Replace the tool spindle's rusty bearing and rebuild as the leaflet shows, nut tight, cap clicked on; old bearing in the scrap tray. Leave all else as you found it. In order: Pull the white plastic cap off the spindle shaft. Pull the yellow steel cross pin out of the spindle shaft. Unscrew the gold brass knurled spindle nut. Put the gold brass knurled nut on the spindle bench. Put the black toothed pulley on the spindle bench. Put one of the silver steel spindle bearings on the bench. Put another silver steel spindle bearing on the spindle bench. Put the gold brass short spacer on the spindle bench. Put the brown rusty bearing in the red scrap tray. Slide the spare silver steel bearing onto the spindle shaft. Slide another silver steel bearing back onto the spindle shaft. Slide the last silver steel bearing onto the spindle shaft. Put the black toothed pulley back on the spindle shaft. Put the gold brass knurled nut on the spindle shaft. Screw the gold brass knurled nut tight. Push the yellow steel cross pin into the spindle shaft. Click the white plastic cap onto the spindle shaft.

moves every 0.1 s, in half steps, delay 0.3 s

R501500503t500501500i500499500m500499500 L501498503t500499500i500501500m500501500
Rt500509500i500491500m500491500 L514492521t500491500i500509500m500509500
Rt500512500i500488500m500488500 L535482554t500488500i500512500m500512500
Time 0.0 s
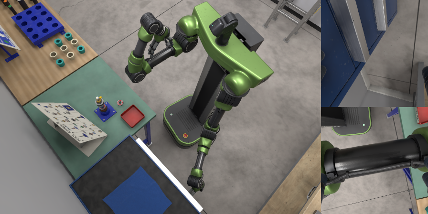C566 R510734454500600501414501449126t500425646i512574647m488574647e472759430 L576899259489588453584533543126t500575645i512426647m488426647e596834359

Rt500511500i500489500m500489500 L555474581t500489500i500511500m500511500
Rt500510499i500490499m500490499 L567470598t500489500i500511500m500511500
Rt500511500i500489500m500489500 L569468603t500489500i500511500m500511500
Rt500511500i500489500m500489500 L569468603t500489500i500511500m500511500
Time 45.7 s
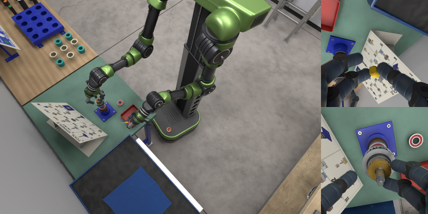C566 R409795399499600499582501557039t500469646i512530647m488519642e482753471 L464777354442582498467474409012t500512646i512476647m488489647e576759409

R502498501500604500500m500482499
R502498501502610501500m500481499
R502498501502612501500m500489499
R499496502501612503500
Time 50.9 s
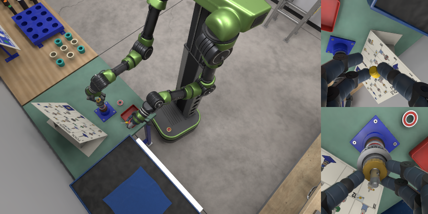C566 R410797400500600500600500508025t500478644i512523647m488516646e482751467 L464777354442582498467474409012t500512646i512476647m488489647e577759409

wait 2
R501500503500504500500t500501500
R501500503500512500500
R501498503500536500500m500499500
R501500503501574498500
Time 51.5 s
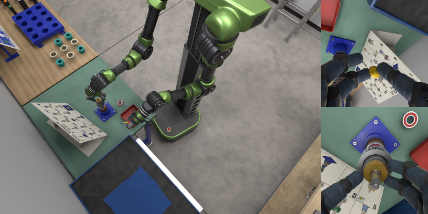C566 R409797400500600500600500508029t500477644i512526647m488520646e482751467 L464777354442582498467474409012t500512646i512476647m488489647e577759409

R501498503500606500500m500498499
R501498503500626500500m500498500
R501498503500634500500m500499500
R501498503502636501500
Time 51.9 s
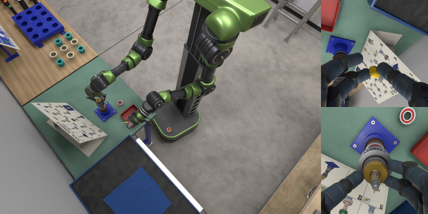C566 R409797400500600500600500497029t500477644i512526647m488520646e481750465 L464777354442582498467474409012t500512646i512476647m488489647e577759409

R503496503502614501500
R503494505502572501500
Rt500502500
hold
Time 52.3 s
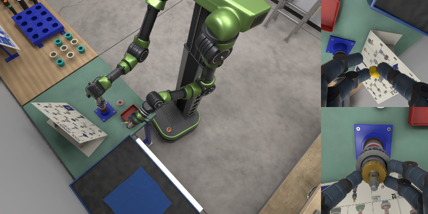C566 R409798400501600499568499427029t500476644i512526647m488519645e475744456 L464777354442582498467474409012t500512646i512476647m488489647e577759409

hold
hold
Rt500499501i500495500m500502501
Rt500498501i500494500
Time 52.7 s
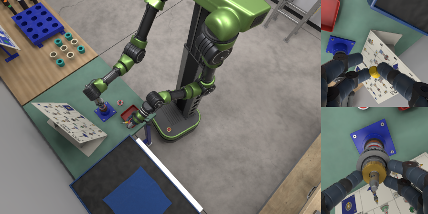C566 R409797401500600500543500410029t500476644i512526647m488519646e472740452 L464777354442582498467474409012t500512646i512476647m488489647e577759409

hold
Ri500494499
Ri500494500
hold
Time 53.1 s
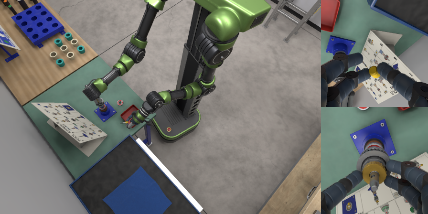C566 R409797401500600500542500409029t500476645i512524647m488520646e471740452 L464777354442582498467474409012t500512646i512476647m488489647e577759409

Rt500506499i500496499m500495499
Rt500515495i500489495m500488496
R501500503500498500500t500518494i500487495m500487496
R501500503500482500500t500518493i500486494m500488496
R502498501500458500500t500520492i500483493m500486495
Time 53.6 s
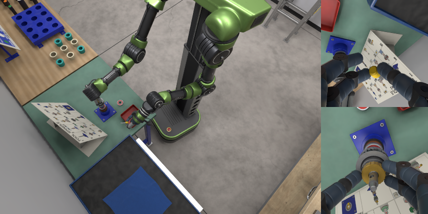C566 R410797401500600500543500410026t500475645i512518647m488519646e471740452 L464777354442582498467474409012t500512646i512476647m488489647e577759409

R500498500500424500500t500523490i500480492m500484494
R500498500500394500500t500526488i500477490m500482492
R502498501499372502500
R502498501499364504500t500524489i500478490m500484493
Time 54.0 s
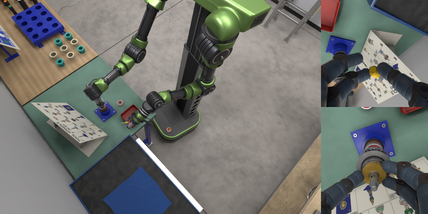C566 R409797401500600500554500416022t500478644i512518646m488516646e472741453 L464777354442582498467474409012t500512646i512476647m488489647e577759409

R500498500499362504500t500524490
R500496500499360504500t500527487i500475489m500482492
R500496500499360504500t500526488i500476489
R498496499499368504500t500522491i500479491m500486494
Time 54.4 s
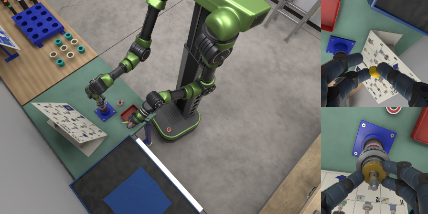C566 R410797400502600500595498470021t500478644i512518646m488515645e479748461 L464777354442582498467474409012t500512646i512476647m488489647e577759409

R498496499498406506500t500523490i500478491m500485494
R498496499496446505500t500526488i500474489m500482492
R496496499497478503500t500529486i500471487m500478490
Rt500530485i500470486m500477490
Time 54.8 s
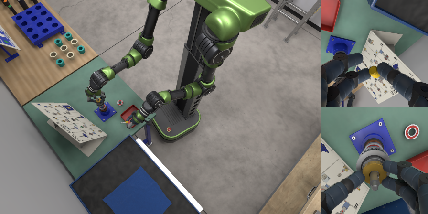C566 R410797400502600501593498537021t500479644i512519646m488516645e483752470 L464777354442582498467474409012t500512646i512476647m488489647e576759409

hold
Rm500477489
hold
Rt500516494i500484494m500488495
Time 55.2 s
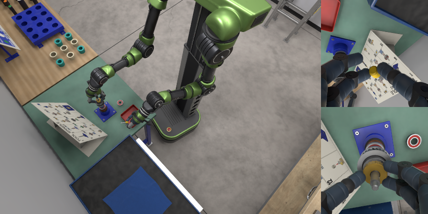C566 R410797400500600500582500558021t500480644i512519646m488516645e483753472 L464777354442582498467474409012t500512646i512476647m488489647e576759409

Rt500499500i500499500m500499500
Rt500498500i500501500m500501500
Rt500497500i500502500m500502500
Rt500497500i500501499m500501499
Rt500498500
R501500503t500501500
Rt500501500
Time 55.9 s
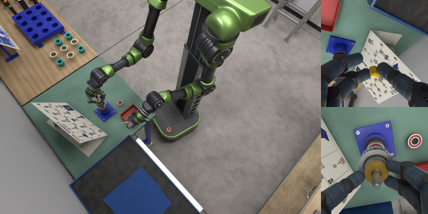C566 R409797400500600499582500558027t500478644i512524647m488520646e483753472 L464777354442582498467474409012t500512646i512476647m488489647e576759409

Ri500498500
R501500503i500498500
R501502503500504500500m500498500
R501502503500512500500i500498500
R501500503500534500500i500498500
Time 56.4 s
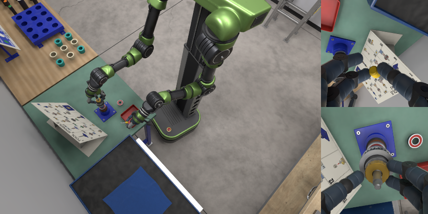C566 R409797400500600499582500558029t500477644i512525646m488522646e483753472 L464777354442582498467474409012t500512646i512476647m488489647e576759409

R501500503501566498500i500498500m500498500
R501500503501594498500
R501500503500610500500
R501498503502618501500i500501500m500500499
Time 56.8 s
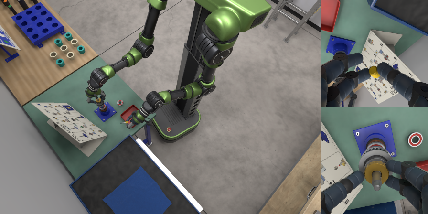C566 R409797400500600500586500552028t500477644i512524647m488521646e483753471 L464777354442582498467474409012t500512646i512476647m488489647e576759409

R501496503501620503500
R501496503502620501500m500501500
R501496503502620501500
R501498503500618500500
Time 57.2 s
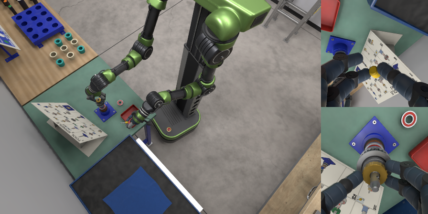C566 R409798400501600500600499498027t500477644i512523647m488520646e482751466 L464777354442582498467474409012t500512646i512476647m488489647e576759409

R501498503502618501500t500502499
R501496503502598501500
R501496503502564501500
hold
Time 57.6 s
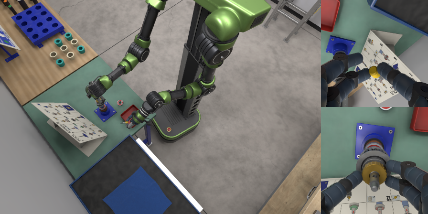C566 R409798401501600499577499436029t500476644i512524647m488521645e476745457 L464777354442582498467474409012t500512646i512476647m488489647e577759409

Rt500503500
hold
hold
Rt500498501i500496500m500498501
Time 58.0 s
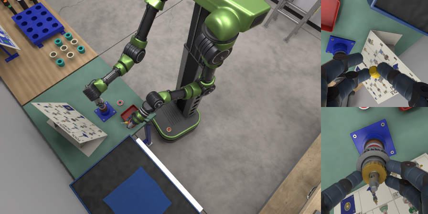C566 R409798401500600500543500410029t500476644i512524647m488521645e471740452 L464777354443582498467474409012t500512646i512476647m488489647e577759409

Rt500497501i500495500
Rt500497501i500495500m500497501
Ri500495500m500496501
Ri500495500m500495500
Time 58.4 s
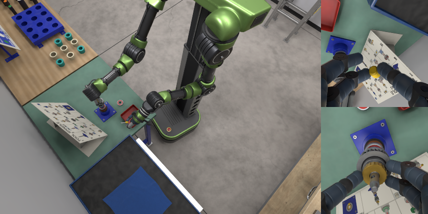C566 R409797401500600500542500409028t500477644i512523647m488521646e471740452 L464777354442582498467474409012t500512646i512476647m488489647e577759409

Ri500499500m500495500
Ri500499499m500499499
Rt500514496i500489496m500490496
Rt500526489i500479491m500480491
Rt500523491i500481493m500481493
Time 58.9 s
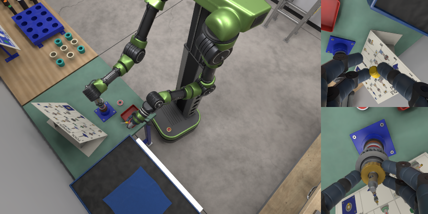C566 R410797400500600500542500409027t500474645i512518647m488516647e471740452 L464777354442582498467474409012t500512646i512476647m488489647e577759409

R501498503500498500500i500481492m500482492
R501496503500480500500t500522490i500479491m500480491
R501496503500458500500t500523490
R501498503500422500500t500524490i500478491m500479491
R499496502499394502500
